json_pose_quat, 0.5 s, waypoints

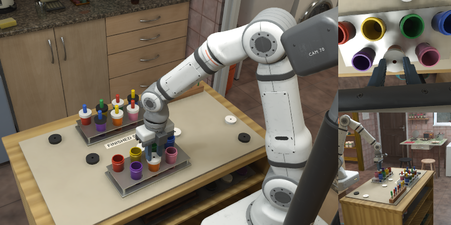R 411 199 1007, 1 1 -100, 4 -100 -1, 30. Base. Camera -305 631 1815, 66 -44 -61, -53 -85 5
{"arm": {"position": [0.411, 0.199, 1.007], "rotation": [0.003, -1.000, -0.022, -0.006], "gripper": 0.030}, "base": [0.000, 0.000, 0.000]}

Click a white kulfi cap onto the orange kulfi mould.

{"arm": {"position": [0.411, 0.199, 0.989]}}
